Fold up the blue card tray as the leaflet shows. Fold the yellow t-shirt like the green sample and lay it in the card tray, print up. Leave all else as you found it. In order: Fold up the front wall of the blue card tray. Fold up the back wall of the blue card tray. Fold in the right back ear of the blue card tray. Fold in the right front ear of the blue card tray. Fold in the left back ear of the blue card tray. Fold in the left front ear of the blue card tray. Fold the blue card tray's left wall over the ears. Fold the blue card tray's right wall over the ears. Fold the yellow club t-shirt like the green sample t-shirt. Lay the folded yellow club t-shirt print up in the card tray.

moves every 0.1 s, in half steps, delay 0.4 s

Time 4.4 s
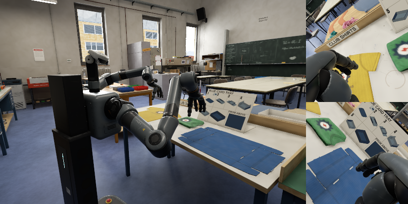C512 R558569477501600500563499577096t517487622i529606624m506607625r482607621e504580402 L508570589500600500436499423096t517513622i529394623m506393625r482393621e405530593

hold
R500496500 L500496500
R500484500e500484500 L500484500e500484500
R500468500e500468500 L500468500e500468500
R498454500e500458500 L498454500e500458500
R498446500e504452502 L498448500e500454498
R500450500e502454502 L500452500e500454498
R500458500e500458500 L500456500e500456500
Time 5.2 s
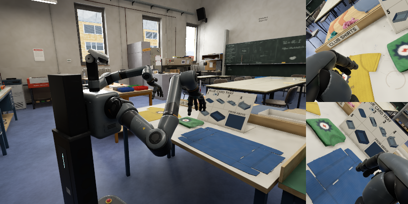C512 R558567478501600500563499577096t517487622i529606624m506607625r482607621e504579402 L508567589500600499436499423096t517513622i529394623m506393625r482393621e405529593

R500458500e500458500 L500456500e500458500
R500460500e500458500 L500458500e500460500
R500460500e498460500 L500460500e500460500
R500458500e500458500 L500458500e500456500
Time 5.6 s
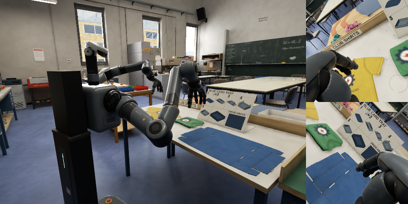C512 R558556477501600500563499577096t517487622i529606624m506607625r482607621e505569402 L508557589500600500436499423096t517513622i529394623m506393625r482393621e405519593

R498458500e498458500 L500458500e500458500
R498468500e494464497 L500468500e498462502
R500484500e494478497 L500484498e500476502
hold
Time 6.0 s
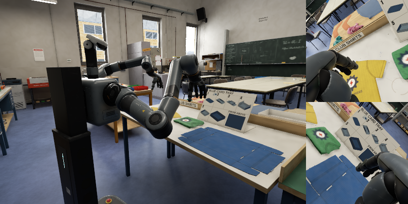C512 R558547478501600500563499577096t517487622i529606624m506607625r482607621e505560402 L508548589500600500436499423096t517513622i529394623m506393625r482393621e405510593

hold
L500500502
hold
L498498500
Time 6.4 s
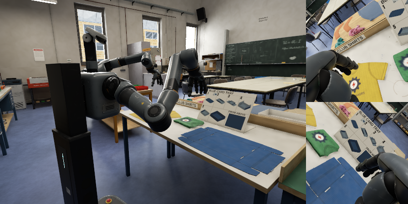C512 R558542477501600500563499577096t517487622i529606623m506607625r482607621e504553402 L508542589500600500436500423096t517513622i529394623m506393625r482393621e405502593

hold
L502500496496498498500
L503504490489496495500
L504506483483494492500
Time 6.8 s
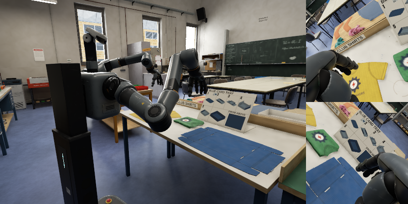C512 R558542478501600500563499577096t517487622i529606623m506607625r482607621e504553402 L508542589500600500436499423096t517513622i529394623m506393625r482393621e405502593

L506508479479490488500e492508505
L507508473470486485500e492506505
L509506467464482482500e489514509
L510502463458478480500e487520511
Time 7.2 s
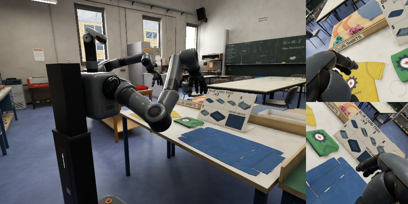C512 R558542477501600500563499577096t517487622i529606623m506607625r482607621e504553402 L508543588502600494438497422096t517513622i529394623m506393625r482393621e405503594

L510500461450476481500e487524511
L512496459442472480500e483524512
L512490461436466481500e481524512
L510482463430462483500e479528512
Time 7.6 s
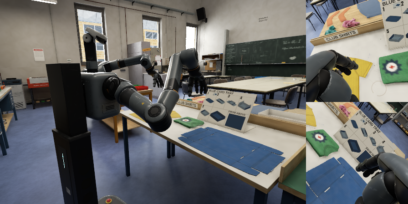C512 R558542477501600500563499577096t517487622i529606623m506607625r482607621e504553402 L511544580515595473446485417096t517513622i529394623m506393625r482393621e403505595

L510474465422458486500e477530512
L509466473414454487500e475532513
L508460483409450491500e471536513
L506456495403448496500e471536511
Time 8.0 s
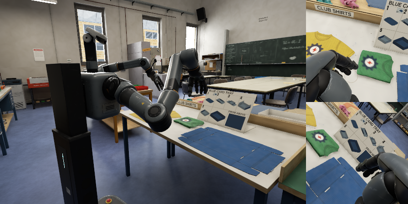C512 R558542478501600500563499577096t517487622i529606623m506607625r482607621e504553402 L514542571538572441462454420096t517513622i529394623m506393625r482393621e400510597

L503450508396446501500e471534509
L502450522390446505500e467540510
L500452534384446508500e467542508
L495454547375448513500e465538508
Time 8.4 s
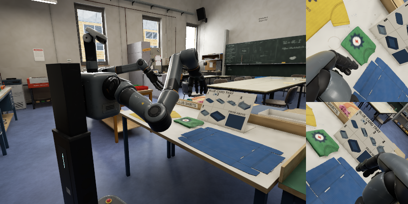C512 R558542478501600500563499577096t517487622i529606623m506607625r482607621e504553402 L517533565566524429481414453096t517513622i529394623m506393625r482393621e395517600

L490454561365450514500e464538506
L489454571357454515500e464542502
L488458576355458513500e466542500
L490460577360464509500e474536499
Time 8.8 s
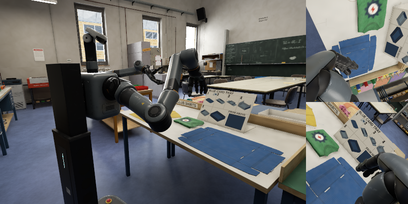C512 R558542478501600500563499577096t517487622i529606624m506607625r482607621e504553402 L518520571590480462491405529096t517513622i529394623m506393625r482393621e388524602

L493468571374470503500e482532498
L497478565388474502500
L499492552402478504500
L504504540414480507500
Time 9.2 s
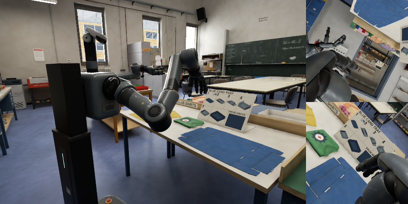C512 R558542478501600500563499577096t517487622i529606623m506607625r482607621e504553402 L516511589597483519477475594096t517513622i529394623m506393625r482393621e380532602

L508520523425484514500e510520497
L509536507432488521500e512518497
L509556489437492529500e510524495
L502566478441494532500e512522495
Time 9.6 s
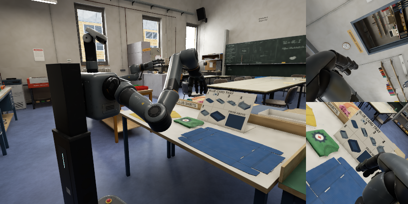C512 R558542478501600500563499577096t517487622i529606623m506607625r482607621e504553402 L516508603591513539460548578096t517513622i529394623m506393625r482393621e378538602

L493580471442496540500e506520495
L479588468447498548500e502518496
L465590473453496551500e496514496
L452584487463490552500e488504499
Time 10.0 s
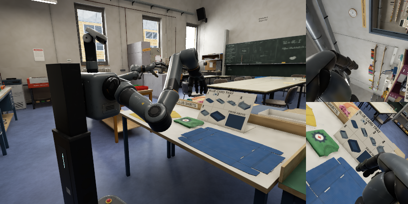C512 R558542477501600500563499577096t517487622i529606624m506607625r482607621e504553402 L517519604582547531443571542096t517513622i529394623m506393625r482393621e380542601

L442578506471484549500e484502500
L438568521479478546500e480502500
L435558533482474542500e482494502
L435548537488474537500e480492502
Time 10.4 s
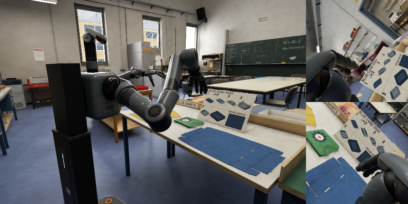C512 R558542478501600500563499577096t517487622i529606623m506607625r482607621e504553402 L511539597559580509419557515096t517513622i529394623m506393625r482393621e380547600

L438542539491474533500e480494500
L442534538493474529500e484496500
L445526536495474527500e484498500
L453520531498478522500
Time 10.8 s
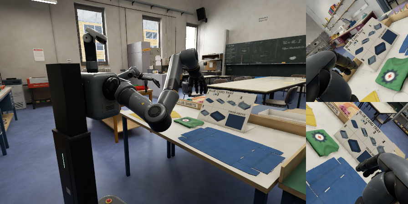C512 R558542478501600500563499577096t517487622i529606623m506607625r482607621e504553402 L496553602529596502404529493096t517513622i529394623m506393625r482393621e376547600

L464514524500482516500
L474510517499486512500
L481506510499492508500
L490502505498496504500
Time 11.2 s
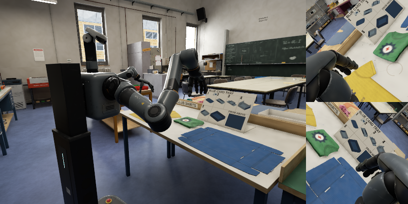C512 R558542478501600500563499577096t517487622i529606623m506607625r482607621e504553402 L483561609508600500404508473096t517513622i529394623m506393625r482393621e371546600

hold
L500500500
hold
hold
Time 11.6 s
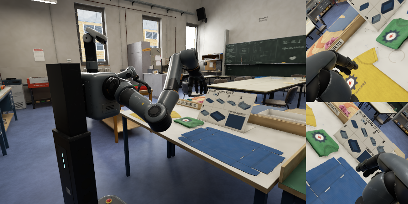C512 R558542478501600500563499577096t517487622i529606623m506607625r482607621e504553402 L478563613500600500406500465096t517513622i529394623m506393625r482393621e369545600

hold
R498502504
R499506512502500502500
R501508524502500504500e511506513
R500512534503500506500e518510520
R499516546505500506500e518514522
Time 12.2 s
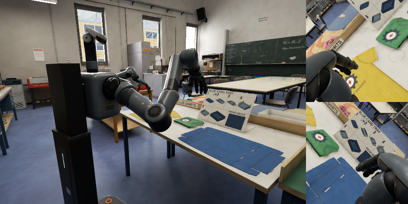C512 R558542478501600500563499577096t517487622i529606624m506607625r482607621e504553402 L478563613500600500406500465096t517513622i529394623m506393625r482393621e369545600

R498520557505498508500e523512526
R495520565505498508500e525510532
R490522575507500509500e528512537
R485522584507500509500e530512541
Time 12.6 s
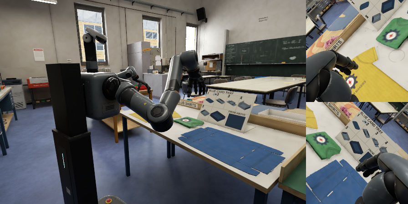C512 R558544483498600502563500577096t517487622i529606623m506607625r482607621e506554404 L478563613500600500406500465096t517513622i529394623m506393625r482393621e369545600

R479522591505498510500e533510547
R476522595505496508500e533506551
R468522600503496506500e534502555
R462520600503498506500e534498557
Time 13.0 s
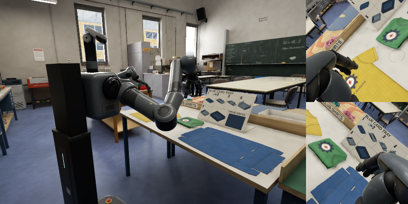C512 R556549498491599506563501578096t517487622i529606623m506607625r482607621e512556411 L478563613500600500406500465096t517513622i529394623m506393625r482393621e369545600

R458518601502498504500e535492561
R454520599500498504500
R450520596500498502500
R449520590500498500500e526482558
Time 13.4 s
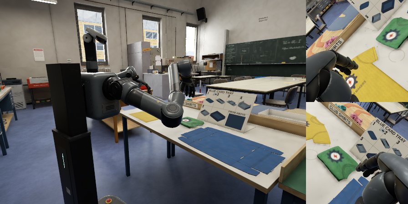C512 R550554519485599507561503579096t517487622i529606623m506607625r482607621e519556422 L478563613500600500406500465096t517513622i529394623m506393625r482393621e369545600

R448518582498498498500e524476558
R449518574498500496500e522472554
R451520567499500494500e519468548
R456522557497500492500e517466545
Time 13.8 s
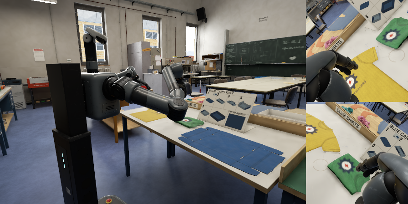C512 R540558540483598506560505580096t517487622i529606623m506607625r482607621e527554435 L478563613500600500406500465096t517513622i529394623m506393625r482393621e369545600

R461520548497500492500e514464539
R466518542499502492500e510466539
R472518535499502492500e508466535
R477518529499502492500e507468527 L500500500
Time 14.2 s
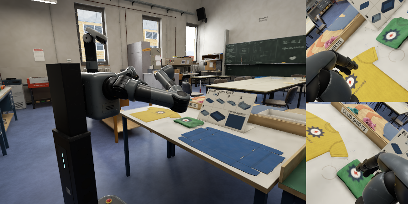C512 R530562555487599503560506580096t517487622i529606623m506607625r482607621e531548447 L478563613500600500406500465096t517513622i529394623m506393625r482393621e369545600

R482516522499502492500e505468526
R488514515499502492500e504474518
R491510513499502492500e502480518
R495508509499502494500e501484512
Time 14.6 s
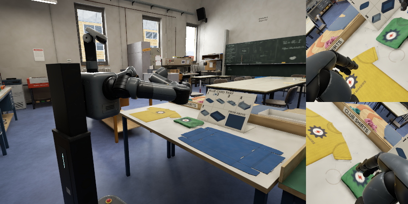C512 R524566563492600501561504579096t517487622i529606623m506607625r482607621e534540456 L478563613500600500406500465096t517513622i529394623m506393625r482393621e369545600

R497506506500502496500e501486508
R498504502e501486506
R498502502
hold
